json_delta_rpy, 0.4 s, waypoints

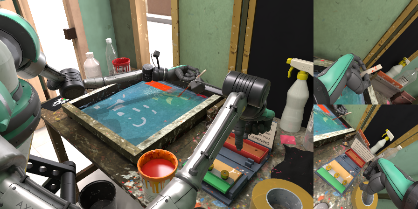R 599 -164 196, -1 1 -100, 78 62 0, 18, tips 15 23 124, 15 70 126, 6 43 74, -10 40 66, -22 39 59. L 706 313 142, 55 -80 -25, -83 -54 -9, 4, tips 19 -33 107, 18 -60 108, 7 -45 62, -10 -43 56, -22 -42 51. Base. Camera 277 -567 597, 22 83 -51, 95 -30 -7

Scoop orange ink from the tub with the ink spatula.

{"right": {"position": {"x": -0.1, "y": 0.3, "z": 0.7}, "rotation": {"roll": -0.1, "pitch": -0.3, "yaw": 0.2}, "grip": 0.20, "thumb": {"thumb_x": -0.1, "thumb_y": 0.1, "thumb_z": 0.0}, "index": {"index_x": -0.1, "index_y": -0.3, "index_z": 0.0}, "middle": {"middle_x": -0.4, "middle_y": 0.4, "middle_z": 0.4}, "ring": {"ring_x": 0.0, "ring_y": -0.1, "ring_z": 0.0}, "little": {"little_x": 0.5, "little_y": 0.0, "little_z": -0.3}}, "left": {"position": {"x": 23.6, "y": -45.1, "z": 0.0}, "rotation": {"roll": 0.0, "pitch": 0.0, "yaw": 0.1}, "grip": 0.00, "thumb": {"thumb_x": 0.5, "thumb_y": -12.9, "thumb_z": -7.8}, "index": {"index_x": 2.4, "index_y": 11.7, "index_z": -7.1}, "middle": {"middle_x": 0.0, "middle_y": 0.8, "middle_z": 0.6}, "ring": {"ring_x": -0.1, "ring_y": -0.2, "ring_z": -0.3}, "little": {"little_x": -0.2, "little_y": 0.1, "little_z": 0.4}}, "base": {"forward": -0.2, "left": 0.1, "turn_left": 0.0}}
